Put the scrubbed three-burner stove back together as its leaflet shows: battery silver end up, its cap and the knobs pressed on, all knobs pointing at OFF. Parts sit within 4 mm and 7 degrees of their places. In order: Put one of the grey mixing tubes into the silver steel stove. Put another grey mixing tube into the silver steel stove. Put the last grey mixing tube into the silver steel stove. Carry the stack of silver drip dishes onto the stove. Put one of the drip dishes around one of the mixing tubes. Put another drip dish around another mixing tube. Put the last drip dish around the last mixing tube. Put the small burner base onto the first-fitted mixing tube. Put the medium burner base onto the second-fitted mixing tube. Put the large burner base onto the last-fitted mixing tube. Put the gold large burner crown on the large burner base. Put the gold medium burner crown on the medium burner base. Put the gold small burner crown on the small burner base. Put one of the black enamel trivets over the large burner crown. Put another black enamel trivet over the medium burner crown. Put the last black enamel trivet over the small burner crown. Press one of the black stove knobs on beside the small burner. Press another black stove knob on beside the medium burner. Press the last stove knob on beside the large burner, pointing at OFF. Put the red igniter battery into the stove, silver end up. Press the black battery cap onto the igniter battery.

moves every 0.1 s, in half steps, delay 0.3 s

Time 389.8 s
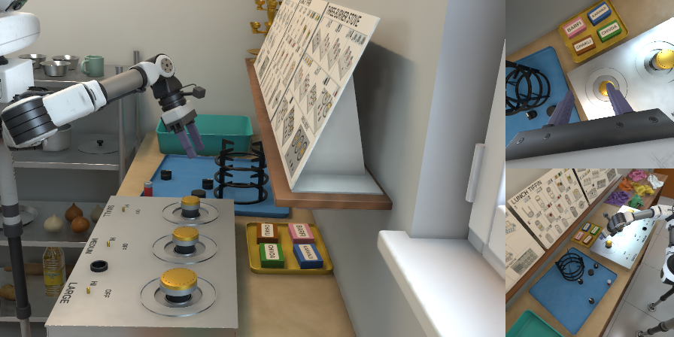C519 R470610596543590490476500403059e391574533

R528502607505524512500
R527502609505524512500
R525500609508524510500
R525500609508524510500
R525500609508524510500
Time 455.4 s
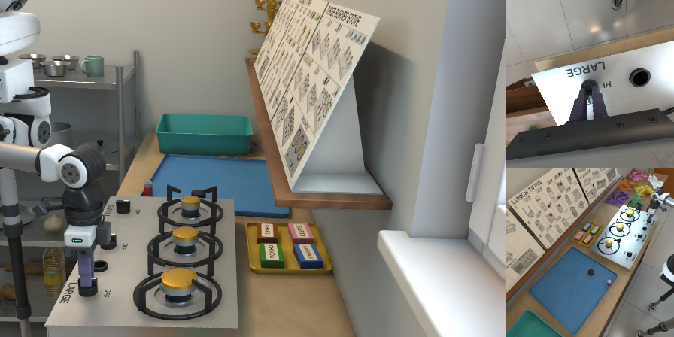C519 R426642485498600500496500600011e344585521

hold
hold
R498506500
R496514499
R496518499
R496518499
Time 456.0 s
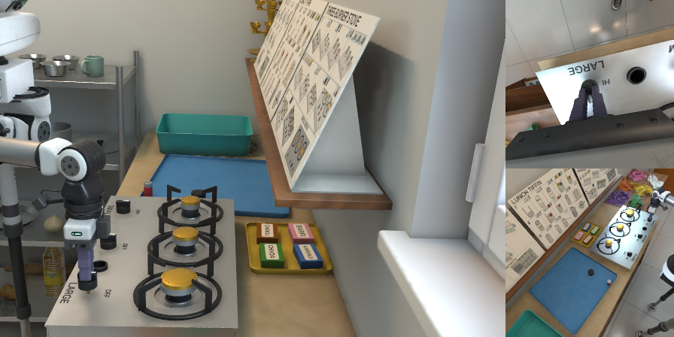C519 R426639485498600499496500600011e345583522

R496518499
R496514499
R496510499
hold
hold
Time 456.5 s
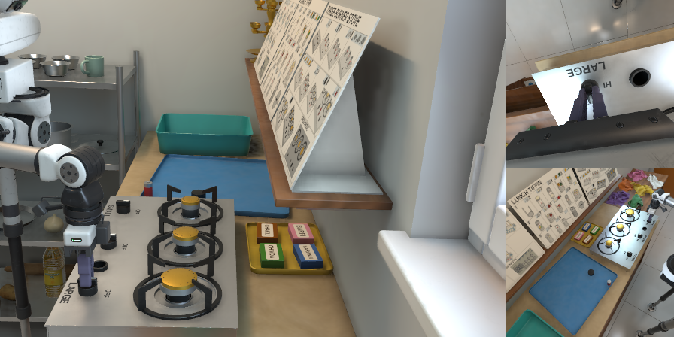C519 R426643485499600499496501600011e344585522

R496490499
R496476499
R496474501
hold
R500496500
hold
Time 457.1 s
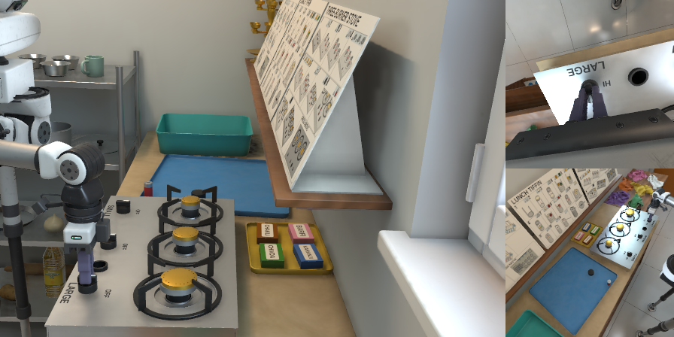C519 R426640485499600500496500600011e344584522

hold
R502506500
R504514499500500502500
R504518499
R502516499
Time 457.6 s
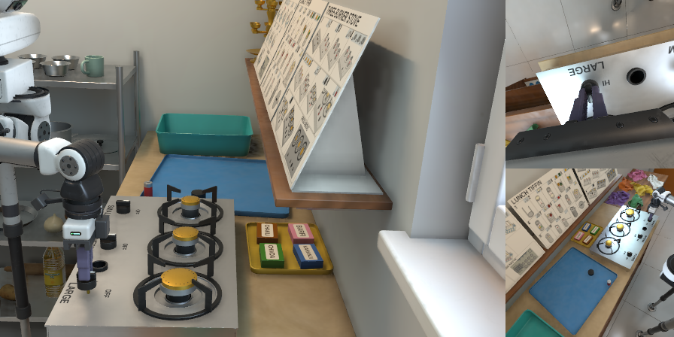C519 R426639485498600499496500600011e344583522

R502514500
R500514500
R500510500
hold
hold
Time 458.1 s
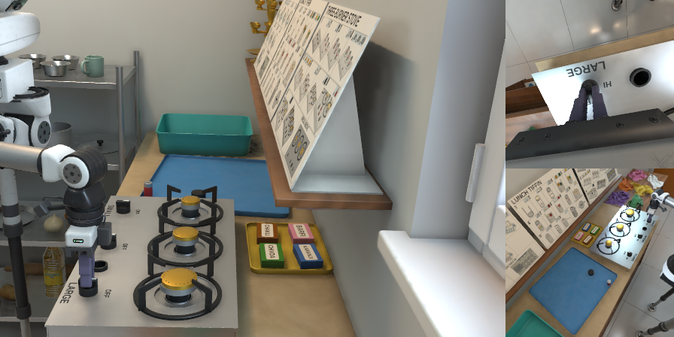C519 R427643485497600499496501600011e345585521

R500490500
R500474500
R502474500
hold
R500498500
hold
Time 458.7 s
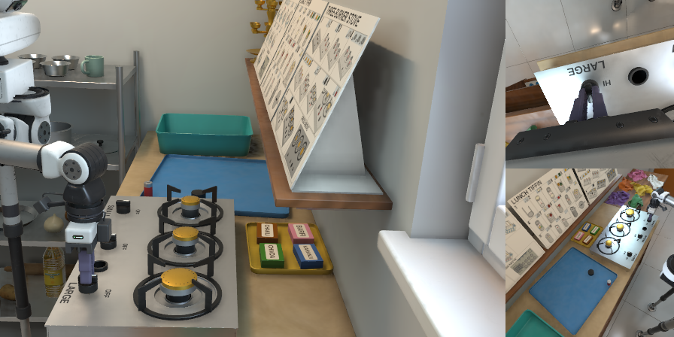C519 R427640485497600499496501600011e345584522

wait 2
R499508498500500498500
R497514497
R496518499
R498516500
R499516498
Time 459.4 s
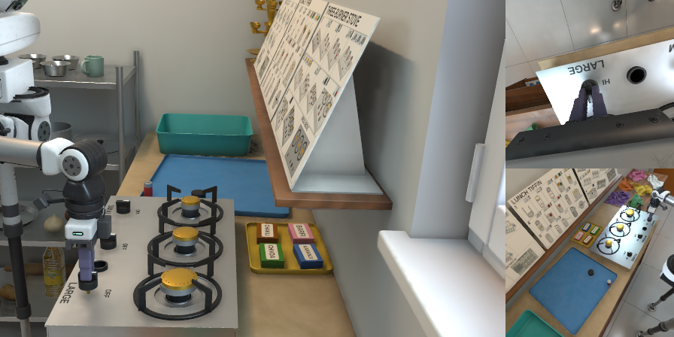C519 R427640484498600499496501600011e345583522

R499514498
hold
hold
R499490498
R498474500
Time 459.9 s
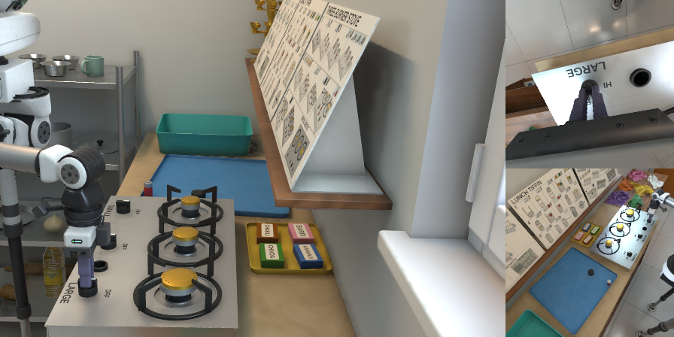C519 R426643485499600500496500600011e344585521

R498474500
R498486500
hold
hold
R501506502
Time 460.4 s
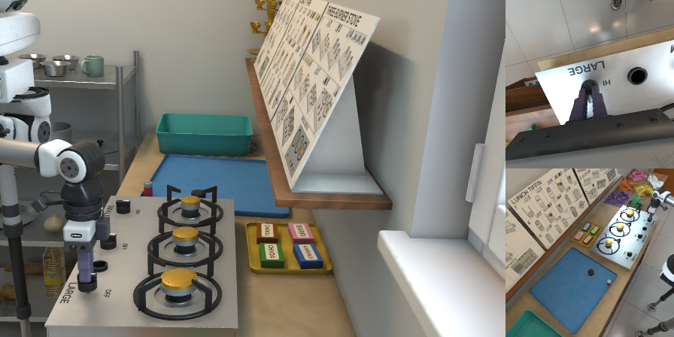C519 R426640484499600500496500600011e344583522

R501514504
R501518502
R500516502
R500516502
R500514502
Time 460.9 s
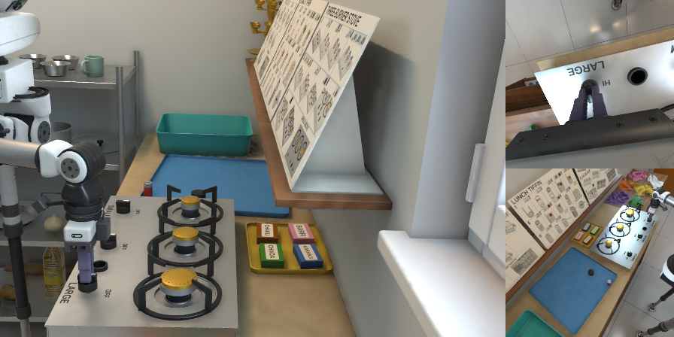C519 R426641485499600499496501600011e344584522

hold
hold
R500490502
R500474502
R500474502
R500486502
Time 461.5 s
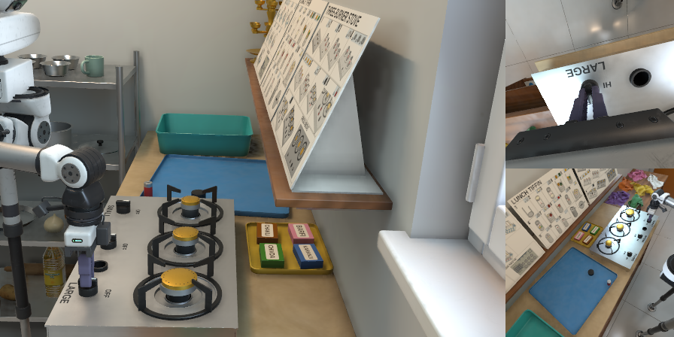C519 R426643485499600499496501600011e344585521

hold
hold
hold
hold
R497508497
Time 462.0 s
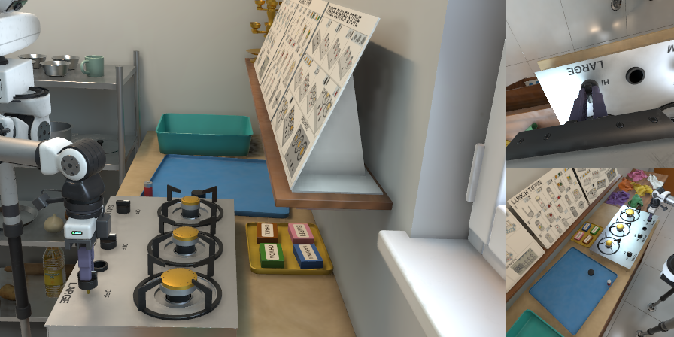C519 R426639485498600500496500600011e344583522

R495514497
R495518497
R496520499
R497526497
R497532497
hold
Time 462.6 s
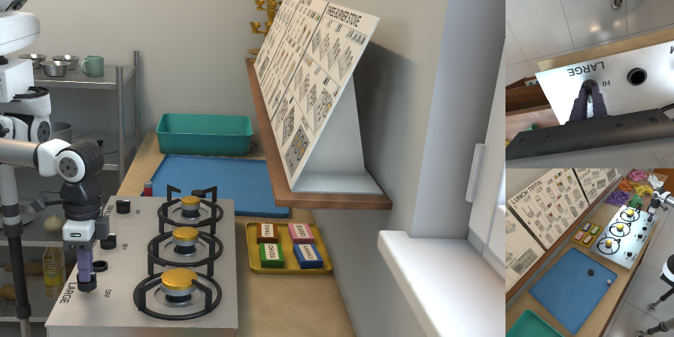C519 R426640485499600499496501600011e344584522

hold
R499510498
R498492500501500504500
R498488500
hold
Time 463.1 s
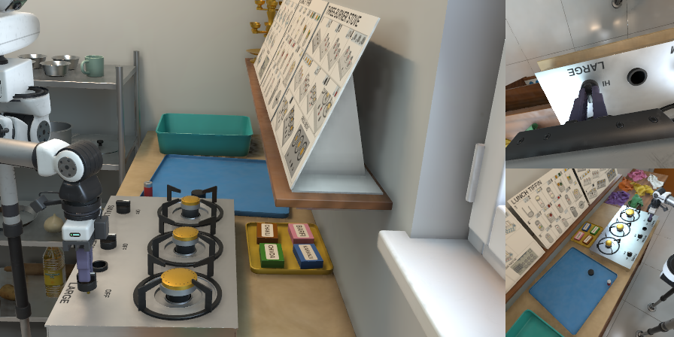C519 R426640485500600499496501600011e344584522

hold
hold
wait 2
R504504499
R506508499
R506512499
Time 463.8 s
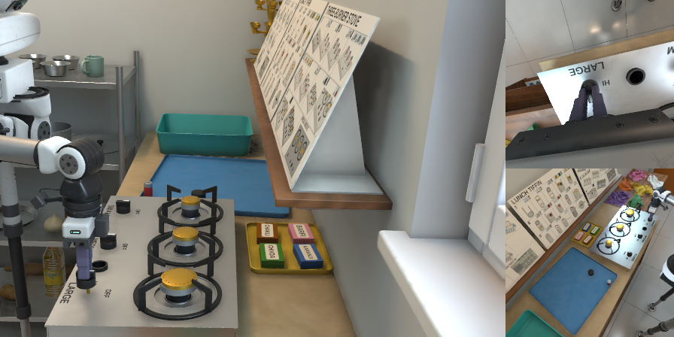C519 R426639485498600499496501600011e344583522

R502516500
R500516500
R500516500
R502514500
R500514500
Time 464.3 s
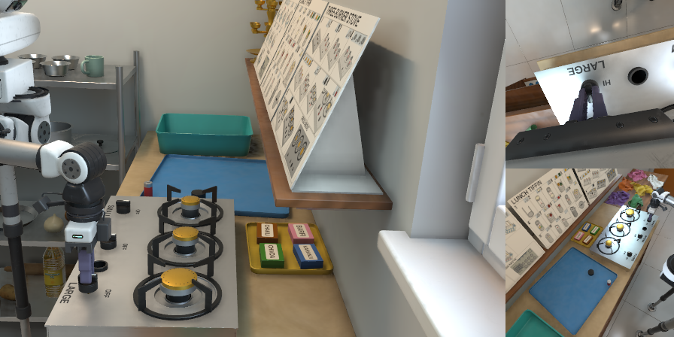C519 R426641485498600499496501600011e345584522

hold
hold
R500492500
R502476500
R502474500
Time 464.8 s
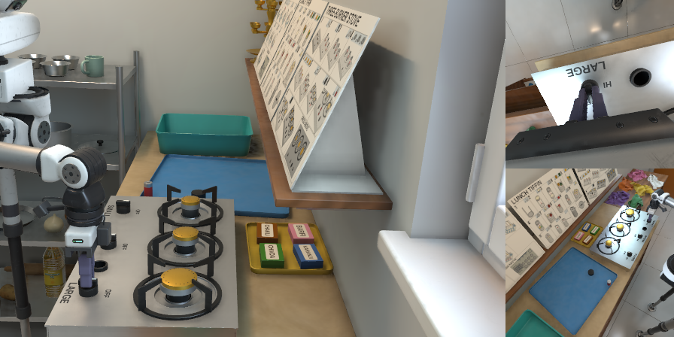C519 R427643485498600499496501600011e345585521

hold
R500498500
hold
hold
hold
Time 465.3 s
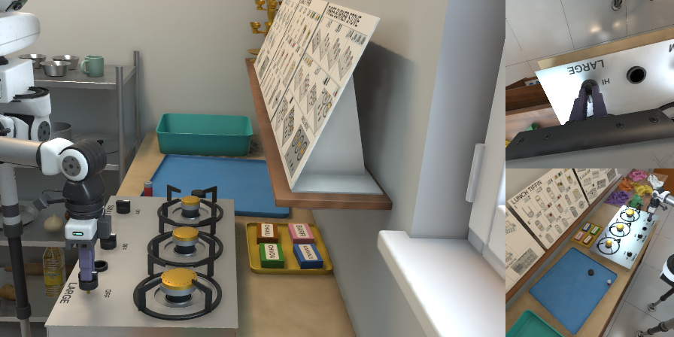C519 R427640485498600499496501600011e345583522

R498504500
R498508500500502500500
R498512500
R500512500
R500514500
R500514500
hold
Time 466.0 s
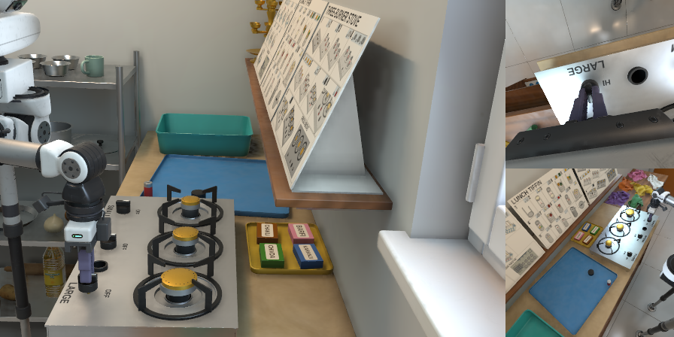C519 R426641485498600499497501600011e345584522

hold
R500506498
R500512498
R500518500
R500524500500500502500
R500528500
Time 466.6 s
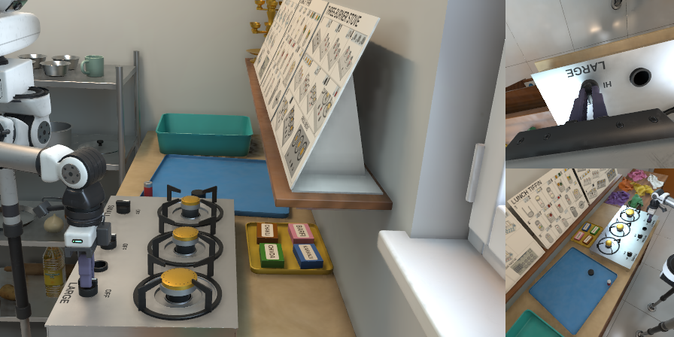C519 R426643485498600500497500600011e345585521

R500532498
R499536498
hold
hold
hold
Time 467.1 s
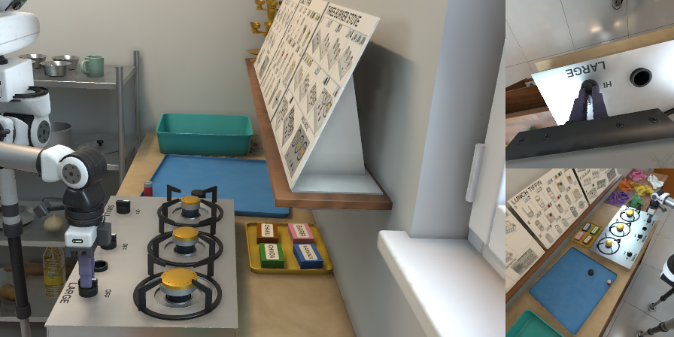C519 R426643485498600499497501600011e345585521

R500530500
R500522500
R500510500
R500498500
R500494500
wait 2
R500494500500500502531
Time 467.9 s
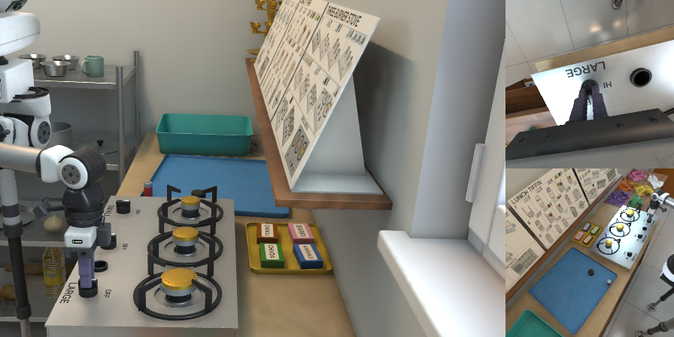C519 R426643485498600499497501600011e345585521

hold
hold
hold
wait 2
R500484500
R500454502
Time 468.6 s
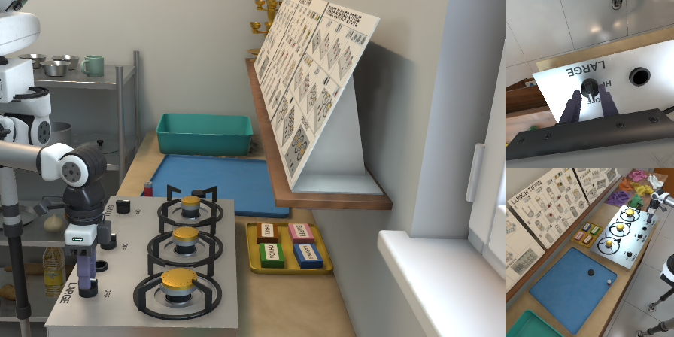C519 R427642485498600499497501600039e345584522

R499428520500496500500
R499418549500490500500
R499432580500484500500
R501458601500476500500
R501484615502468500500
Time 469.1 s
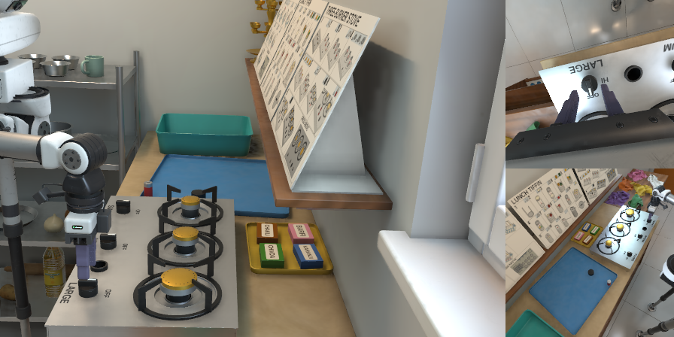C519 R427634486498600499496501600042e345580523

R500496619502464500500
R500500619502462500500
R500502619500460500500
R502504620502460500500
R502502620502460500500
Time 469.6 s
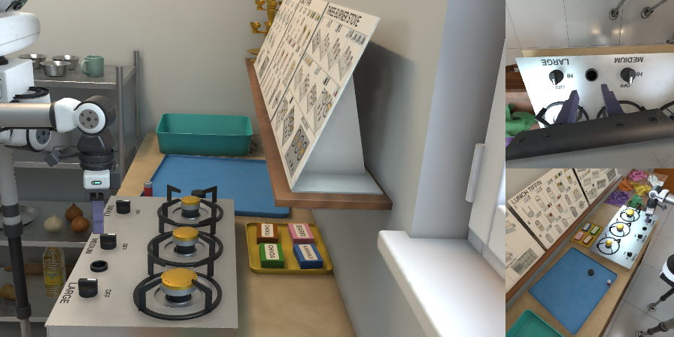C519 R427624511498600499474501596042e339573525

R502502620502460500500
R500502619502460500500
R500502619502460500500
R500502619502460500500
R502502620502460500500
